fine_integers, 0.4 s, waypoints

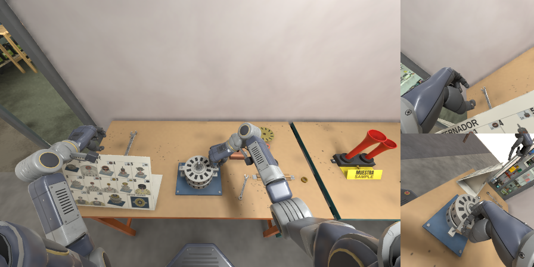R 477 -74 137, 0 3 -100, -16 99 3, 0, tips 15 37 124, 16 58 125, 6 45 63, -10 43 56, -22 42 51. L 493 389 307, 40 0 -92, -92 0 -40, 21, tips 15 -22 125, 15 -71 125, 6 -44 74, -10 -40 66, -21 -39 60. Base. Head 0 50. Camera 111 1 812, 64 0 -77, 0 -100 0
47682,-7363,13690,2509,-31306,-480,0,1544,3726,12390,1586,5791,12497,641,4486,6315,-1040,4326,5568,-2223,4211,5110,49306,38875,30659,-19992,19939,-4193,2071,1459,-2191,12476,1505,-7140,12541,580,-4384,7445,-973,-4037,6567,-2147,-3920,5962,0,0,0,13,8715

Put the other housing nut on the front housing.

47672,-7425,13487,2506,-31306,-477,0,1643,4738,12081,1742,4757,12133,636,4490,6309,-1060,4355,5542,-2187,4211,5122,49296,38823,30676,-19982,20104,-4128,2118,1485,-2134,12467,1452,-7233,12530,664,-4310,7312,-974,-4040,6580,-2135,-3898,5966,-4,82,2,9,8710
